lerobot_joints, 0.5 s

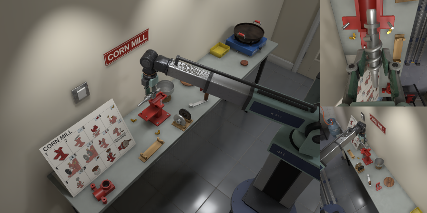R joints 72 98 164 164 0 -98 109, 294 -742 253, 0 0 -100, 1 100 0, 30. Torso joints 701. Base. Camera 1043 -34 1275, -51 -44 -74, -65 76 0
{"j1.pos": 71.9, "j2.pos": 98.0, "j3.pos": 164.4, "j4.pos": 164.4, "j5.pos": 0.2, "j6.pos": -98.1, "j7.pos": 108.8, "grip.pos": 31, "t1.pos": 701.4, "forward.pos": 0.0, "left.pos": 0.0, "turn_left.pos": 0.0}

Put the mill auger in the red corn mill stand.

{"j1.pos": 76.9, "j2.pos": 94.7, "j3.pos": 157.2, "j4.pos": 157.2, "j5.pos": 0.2, "j6.pos": -94.8, "j7.pos": 104.4, "grip.pos": 0, "t1.pos": 701.6, "forward.pos": -0.3, "left.pos": 0.0, "turn_left.pos": 0.0}
